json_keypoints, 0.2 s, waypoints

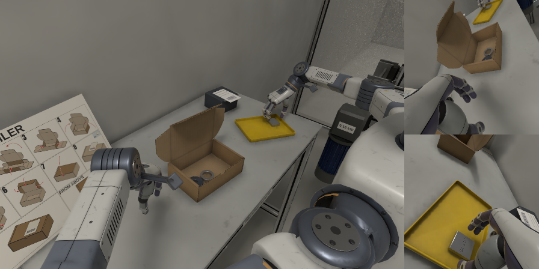R 592 -484 40, -1 0 -100, 38 93 0, 56, tips 15 11 124, 23 83 125, 6 83 125, -10 41 66, -21 39 60. L 448 262 137, 1 0 -100, -60 80 0, 44, tips 15 -17 124, 24 -76 125, 7 -76 125, -10 -40 66, -22 -40 59. Base. Camera 32 507 675, 59 -57 -57, -66 -75 7
{"right": {"points": [592.6, -484.8, 160.4, 577.3, -519.6, 40.3, 606.3, -448.9, 40.5], "thumb": [15.1, 11.4, 124.5], "index": [23.3, 82.8, 125.1], "middle": [6.1, 82.8, 124.9], "ring": [-9.8, 40.5, 66.5], "little": [-21.4, 38.8, 59.8]}, "left": {"points": [447.7, 261.6, 257.0, 429.4, 287.5, 137.0, 467.6, 236.4, 137.1], "thumb": [14.9, -17.3, 124.4], "index": [23.8, -75.9, 125.0], "middle": [6.7, -76.3, 124.9], "ring": [-9.6, -40.1, 66.2], "little": [-21.6, -39.5, 59.1]}, "base": [0.0, 0.0, 0.000]}

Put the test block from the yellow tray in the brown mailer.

{"right": {"points": [592.8, -484.0, 136.7, 577.7, -519.2, 16.7, 606.7, -448.3, 16.7], "thumb": [15.2, 11.1, 124.5], "index": [23.3, 83.0, 125.1], "middle": [6.0, 83.0, 124.9], "ring": [-9.9, 40.5, 65.0], "little": [-21.4, 38.8, 59.7]}, "left": {"points": [447.2, 262.2, 256.3, 428.9, 288.1, 136.2, 467.1, 236.9, 136.4], "thumb": [15.0, -16.9, 124.3], "index": [23.8, -75.3, 124.9], "ring": [-10.4, -40.0, 66.1], "little": [-21.3, -39.5, 58.6]}}
